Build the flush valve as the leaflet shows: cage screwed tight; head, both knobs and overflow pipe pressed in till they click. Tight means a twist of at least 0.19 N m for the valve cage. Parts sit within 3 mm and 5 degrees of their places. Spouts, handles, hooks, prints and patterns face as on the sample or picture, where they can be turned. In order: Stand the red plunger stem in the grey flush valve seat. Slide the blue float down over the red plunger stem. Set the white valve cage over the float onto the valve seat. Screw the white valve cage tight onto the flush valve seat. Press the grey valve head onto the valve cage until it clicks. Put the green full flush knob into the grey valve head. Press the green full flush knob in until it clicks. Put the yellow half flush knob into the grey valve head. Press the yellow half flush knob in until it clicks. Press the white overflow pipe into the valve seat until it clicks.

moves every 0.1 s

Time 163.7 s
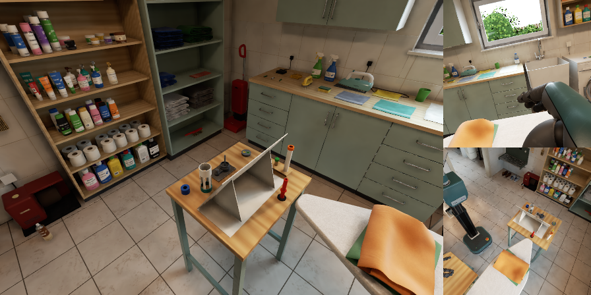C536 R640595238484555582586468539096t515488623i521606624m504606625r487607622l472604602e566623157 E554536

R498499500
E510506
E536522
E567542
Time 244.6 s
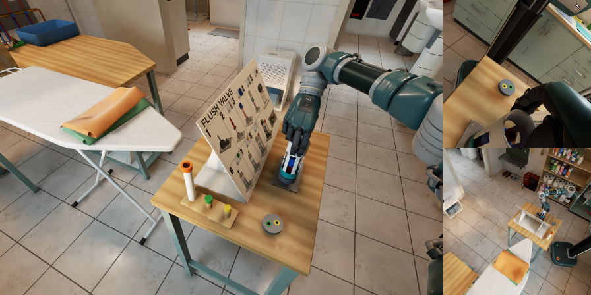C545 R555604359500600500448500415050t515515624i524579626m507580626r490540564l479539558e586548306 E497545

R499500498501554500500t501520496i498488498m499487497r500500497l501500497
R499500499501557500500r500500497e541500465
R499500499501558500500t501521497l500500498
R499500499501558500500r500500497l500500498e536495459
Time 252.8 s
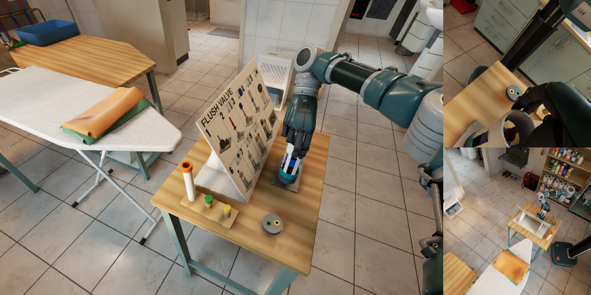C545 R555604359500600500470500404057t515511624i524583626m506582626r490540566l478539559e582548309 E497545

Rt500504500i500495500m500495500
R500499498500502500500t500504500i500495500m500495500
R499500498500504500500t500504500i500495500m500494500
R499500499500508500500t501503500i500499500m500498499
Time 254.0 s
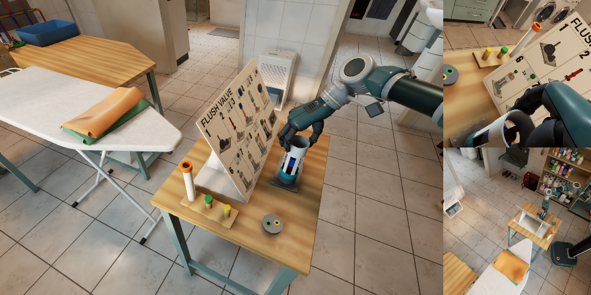C545 R555604359501600500401501489049t514514624i524578625m506578625r490540560l479539554e604548290 E497545

R499500498501551500500t504521496r500501497l500501498
R499500498501537500500
R499500498501522500500
R499500498501514499500r499501499l500501499
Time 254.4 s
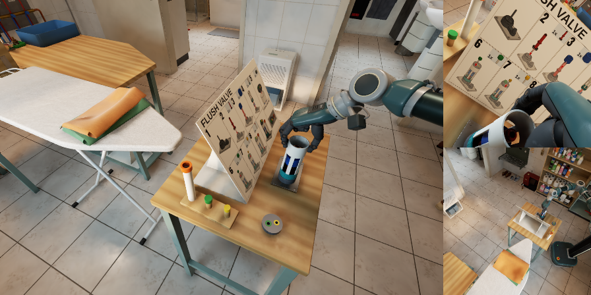C545 R554605359500600500411500546049t514515624i524578626m506578625r490541557l479540552e612546279 E497545

R499500498501513499500e503493493
R499499498500513499500
R499499498500513499500r500501499l500501499
R499500498500513499500
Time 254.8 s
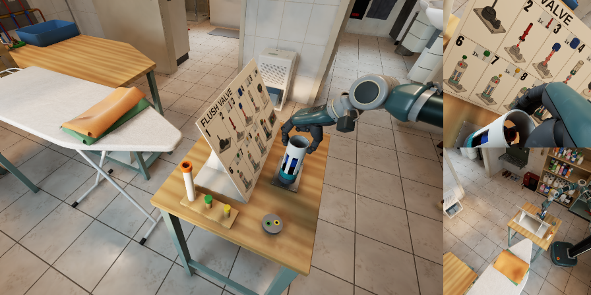C545 R554604359500600500422500563049t514515624i524579626m506578625r490542556l478542551e614544276 E497545

R499500498500513499500
R499500498500512499500
R499499498501512499500
R499499498501512499500
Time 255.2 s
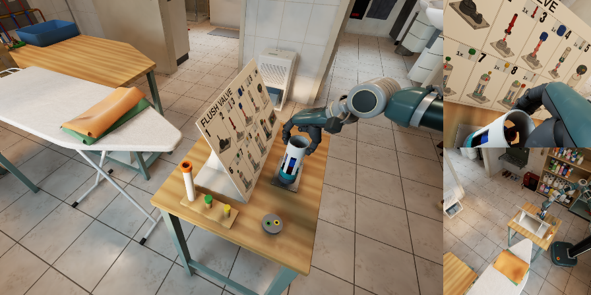C545 R554604359500600501435499576049t514515624i524579626m506578625r490542556l478542551e615543274 E497545

R499500498500511499500e500494498
R499500499500511499500
R499499499500512499500
R499499498500512499500e501502499
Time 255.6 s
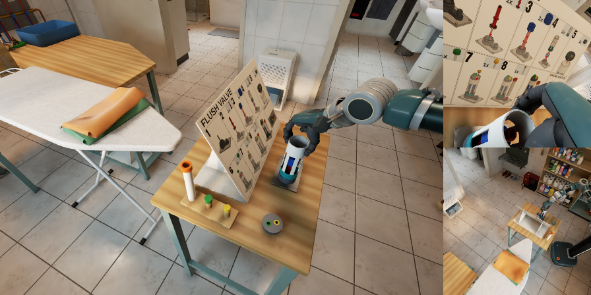C545 R554604359500600501449499586049t515515624i524579626m506578625r490542556l478542551e615541274 E497545

R499500499500511499500
R499500498500512500500e501505500
R499500498500520500500e500510503
R499500499500531499500e498509507
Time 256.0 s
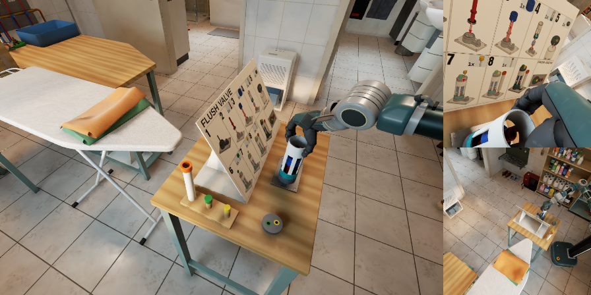C545 R555605359500600500473500596049t515515624i524579626m506578625r490542556l478542551e615543274 E497545

R499499499500539499500
R499499499500546500500
R499500499501551500500
R499499499501553499500
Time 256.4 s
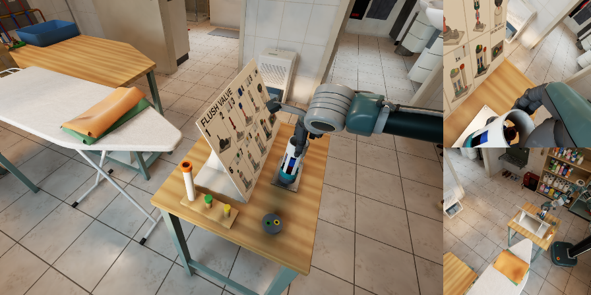C545 R555605359499600501541500591049t515515624i524579626m506578625r490542556l478542551e610542283 E497545

R499499499500554499500e467491539
R499499500500555499500
R499499500500555499500e463496535
R499499499500554500500e464497530
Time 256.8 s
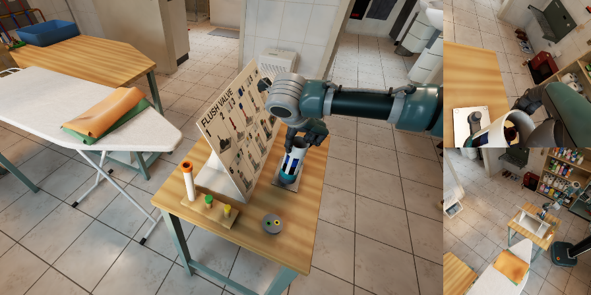C545 R555605359500600501594500534049t513514624i524578626m506578626r490542556l478542551e595540298 E497545

R499499499500554500500e463492526
R500500498499554499500e462487522
R500499498500551499500t509521497r500501500e466487517
R499499499500496500500t514521497m498488497e503503499
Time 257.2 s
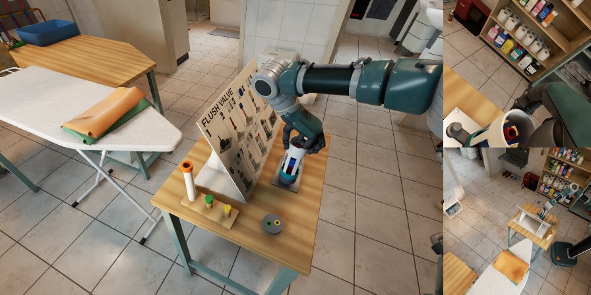C545 R555605359501600500595499467047t506516623i525578626m507578626r490543556l478542551e581535307 E497545

Rt519521497i497490498
hold
Rt508522496m501494498
hold
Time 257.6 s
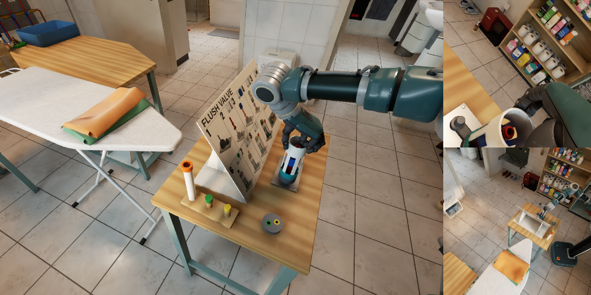C545 R555605359500600499599500488048t514514624i523579625m505575625r490543556l478542551e584537306 E497545

hold
R500499502501504500500
R500499502501509500500e494497503
R500499503501512500500e490493504
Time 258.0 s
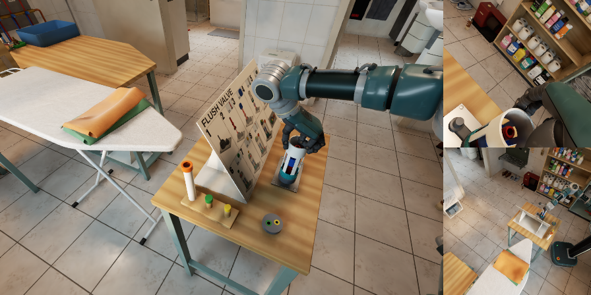C545 R555605359500600499598500482048t512514624i524579625m506576625r490543556l478542551e583537306 E497545

R500499502501513500500
R500499501501514500500t512521497m500491498
R500499501501514500500
R499499498500495500500t516522497m499490498
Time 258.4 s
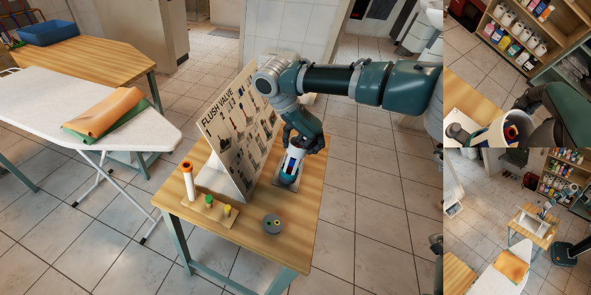C545 R555605359500600500593500464048t509515624i524578625m507578625r490543556l478542551e581536307 E497545

hold
hold
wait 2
Rt507512499i499494499m500495499
R499498500t501501500i500499500m500499500
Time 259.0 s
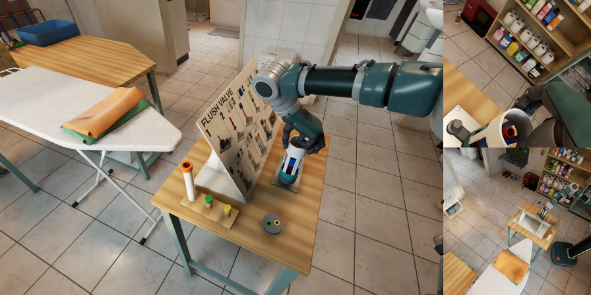C545 R555605358499600500596501473048t513514624i524578625m506577625r490543556l478542551e582536306 E497545

Rt500499500i500501500m500501500
R499498500t501499500i500502500m500502500
R499498499t501499500i500502500m500502500
Rt501498500i500503500m500502500
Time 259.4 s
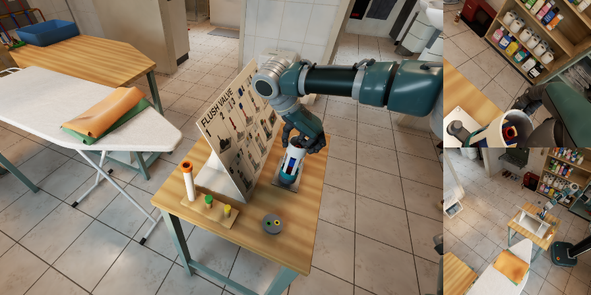C545 R555604359499600500596500472053t513512624i525581625m506580626r490543556l478542551e582536306 E497545

Rt501493500i500507500m500508500r500499502l500499501
Rt501494500i499506500r500499504l501498505
Rt501496500r500497505l500498504
R499498499t501499500r500498506l501498504
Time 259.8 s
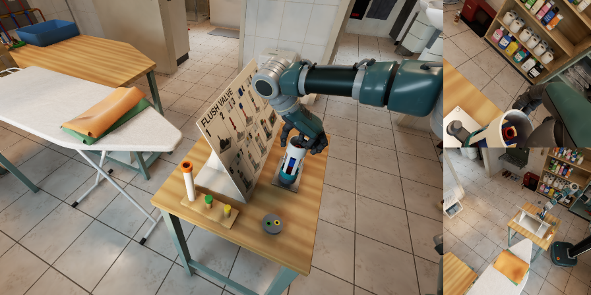C545 R555604358499600500596500472066t514506624i524587625m506587626r490541561l478540555e582536306 E497545

R499490499t501495500i500505500m500506500r500500504l500499504
R499479499500499500500r500500504l501499504e497485497
R496467500500492500500i500504500l500500502e495472493
R491461502499483500500l501500501e495472492
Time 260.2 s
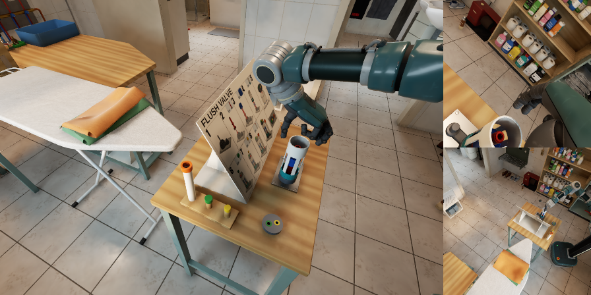C545 R554594359499600500598501480076t515502624i524592625m506592626r490540565l478539559e581529304 E497545

R477474509498475500500r500500501l500500501
R462493516498469500500
R453503521498466499500
R451504520499466499500
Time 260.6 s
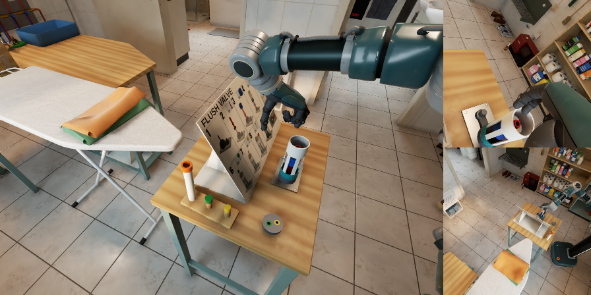C545 R538590366501600496596500526076t515501624i524592625m506593626r490540566l478539560e574525306 E497545

R455503512499466500500e482498507
R460502502499466500500
R464501488499466499500
R467501474499466499500
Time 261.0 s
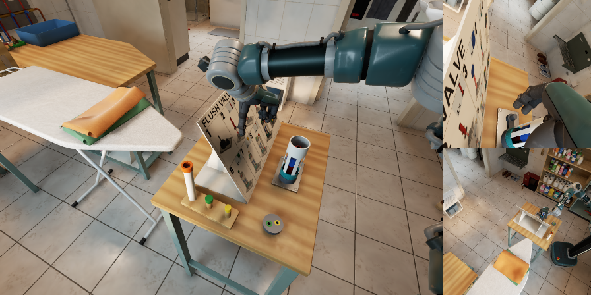C545 R521592365505600496571500570076t515501624i524592625m506593626r490540566l478539560e569524308 E497545

R474503461499466499500
R481506453499466499500
R492512455499466499500
R502518461499467499500
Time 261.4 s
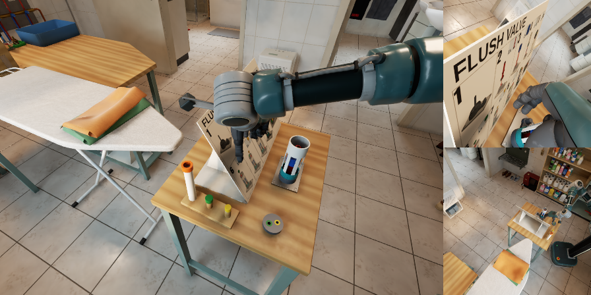C545 R515595347508600498527499596076t515501624i524592625m506593626r490540566l478539560e579523303 E497545

R512525465499467499500
R518530467499467499500
R521533467499466499500e548524468
R523534466499466498500e548527462
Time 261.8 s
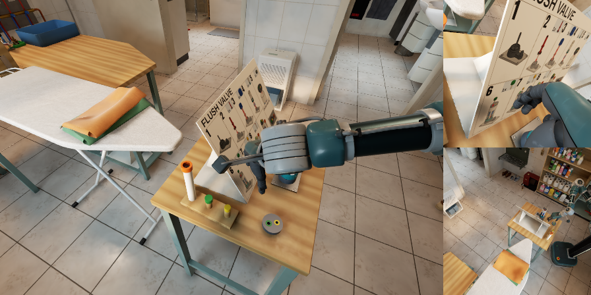C545 R523609333511599502476500597076t515501624i524592625m506593626r490540566l478539560e598532293 E497545

R522534465500466499500e550540454
R522534466500466499500e547546447
R520532470501468499500e537539447
R516529476501471499500e526531454
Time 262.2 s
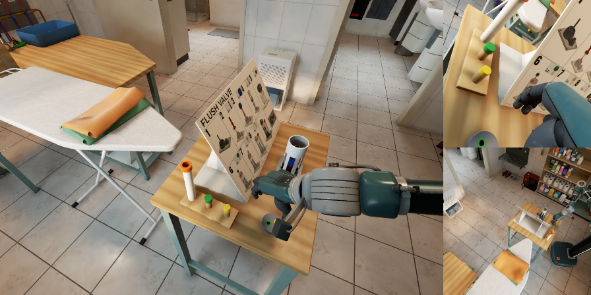C545 R532623320509599509433500575076t515501624i524592625m506593626r490540566l478539560e616549273 E497545

R510525485501478499500e513521471
R505522493500485499500e507512486
R501514497500492500500
R500505499500497500500
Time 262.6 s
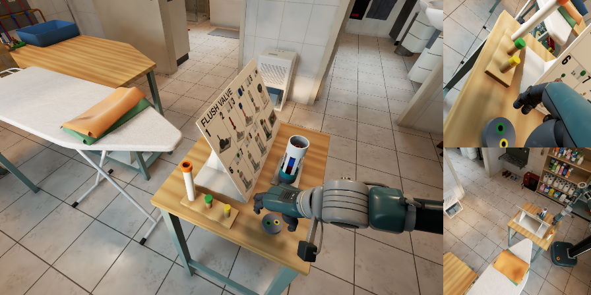C545 R535631318508599511420500560076t515501624i524592625m506593626r490540566l478539560e620555265 E497545

hold
hold
R499508499t500502500i500498500m500498500
R499516500t500505500i500495500m500495500
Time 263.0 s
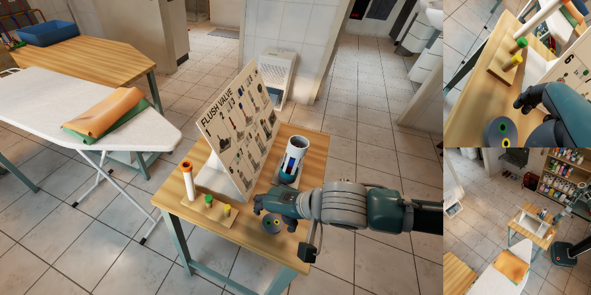C545 R535633318508599511420500560074t515502624i524591625m506592626r490540566l478539560e620556266 E497545

R499519500500499500500i500495500
R499516499t500505500i500495500m500495500
R499509498t500505500i500495500m500495500
R499503499i500495500m500495500
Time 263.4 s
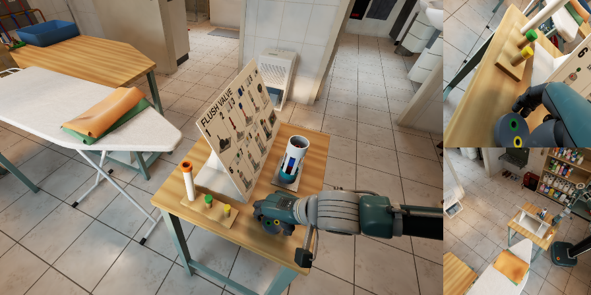C545 R535639318508599511420500559061t515508624i524584625m506585626r490540566l478539560e619558268 E497545

Rt500504500i500495500m500495500
Rt500504500i500495500m500495500
Rt500504500i500495500m500494500
Rt500504500i500495500m500494500
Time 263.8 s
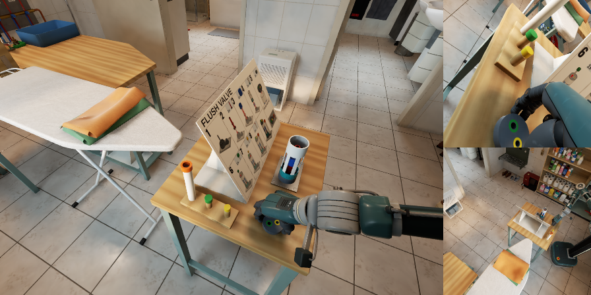C545 R535639318508599511420500559053t515512624i524579625m506579626r490540566l478539560e619558268 E497545

Rt500499500i500499500m500499499
Rt501512499i500496499m500495498r500500499l501500499
Rt502525496i499490499m500490497r500500497l501500497
Rt502534492i499485497m500486496
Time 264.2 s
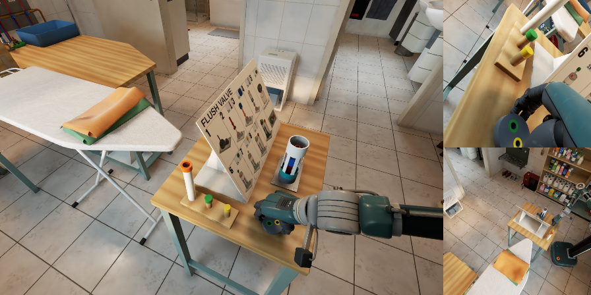C545 R535639318508599511420500559050t515513624i524578625m506578625r490540565l479539559e619558268 E497545

R499498499t502531493m500485496r500500497l501500497
R499490499500499500500t502532492i498483496m500483495r500500497l501501497
R499479500500497500500i498483497r500500497
R502468503500491499500m499483496r500500497l500500498e504492486
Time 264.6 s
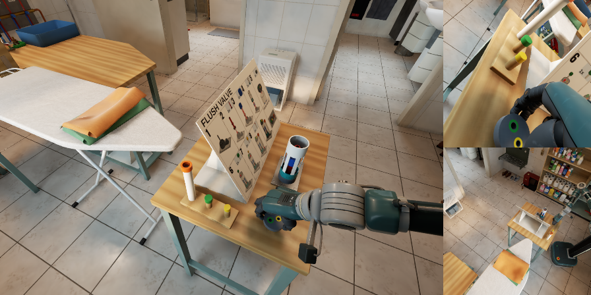C545 R535635318508599511418500558048t515514624i524577625m507578625r490540561l479540555e620556266 E497545

R504459508500485499500r500500497l500500498e506491484
R506454513499482500500
R507453517499482500500
R508452519500481500500r499501498l500501499
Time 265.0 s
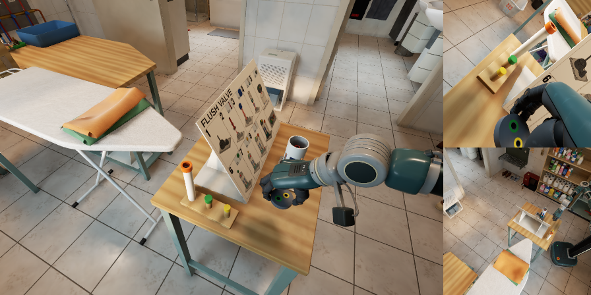C545 R539614325505599513406501534048t515514624i524577625m506578625r491540558l479540553e621552263 E497545

R508452519500481500500
R509454520499480500500
R510458524499479500500r500501499l500501499e491485519
R513465531500479500500
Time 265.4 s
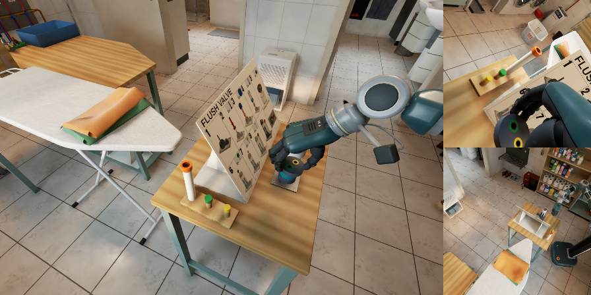C545 R543594336501599514400500504048t515514624i524577625m506578625r490541557l478541551e619547268 E497545

R516474538500479500500
R519486543499480500500r500502499
R520496544500482500500
R517504537500484500500e477499534
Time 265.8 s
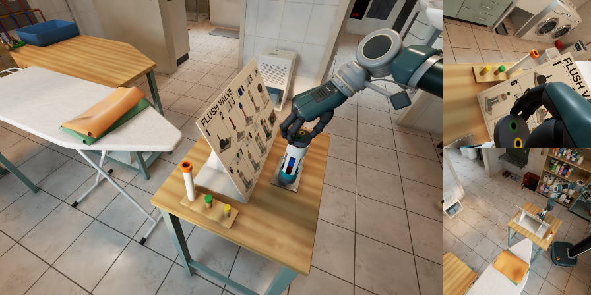C545 R552589354496599513403499476048t515514624i524577625m506578625r490543556l478541551e610543282 E497545

R513508527500485500500e479500528
R507510515501489499500
R502511505501494499500
R500507500
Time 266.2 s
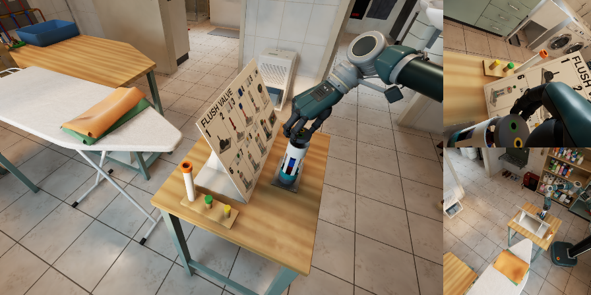C545 R554594359495599512407500462048t515514624i524577625m506578625r490543556l478541551e604544290 E497545

hold
hold
hold
R499501497505502501500
R499504495509503503500
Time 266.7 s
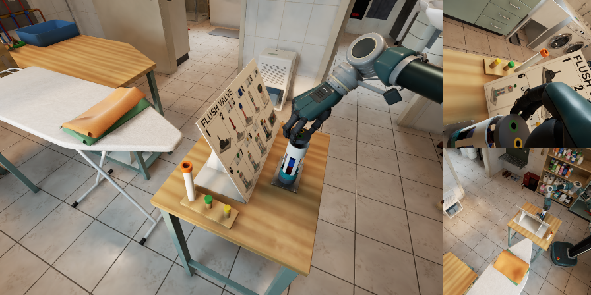C545 R554594360495599513407500463048t515514624i524577625m506578625r490543556l478541551e605545289 E497545

R500504495508503503500
R500504497506501502500
R499504497
R500503495
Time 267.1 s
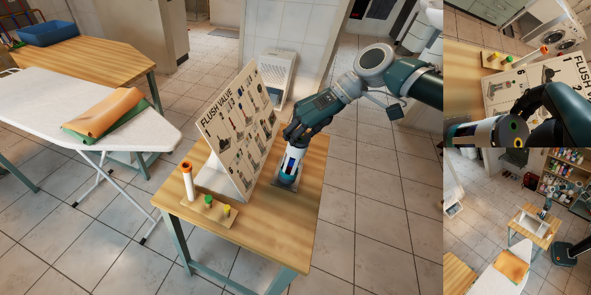C545 R554597359492597524406501465048t515514624i524577625m506578625r490543556l478541551e609547285 E497545

R501501494
R501500495499500500500
R499501498496500499500
R498502500493500498500t504532492
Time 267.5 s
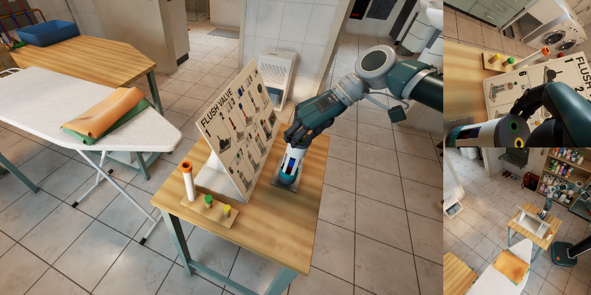C545 R555597358492597522406500465048t514514624i524577625m506578625r490543556l478541551e609547284 E497545

R498502501492500497500
R498501501493500497500
R498501500
R498501500
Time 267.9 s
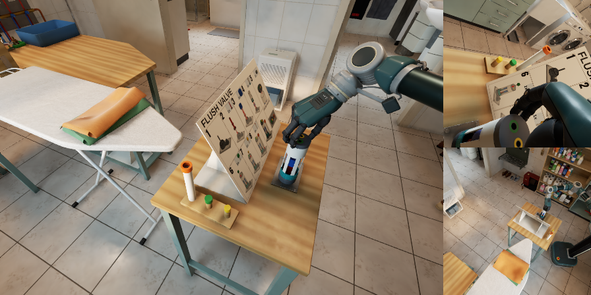C545 R555598358495599513406500465048t515514624i524576625m506577625r490543556l478541551e606547289 E497545

hold
hold
R499505500t506545484i497477494m500477492
R499510499t506548482i497475494m500476492
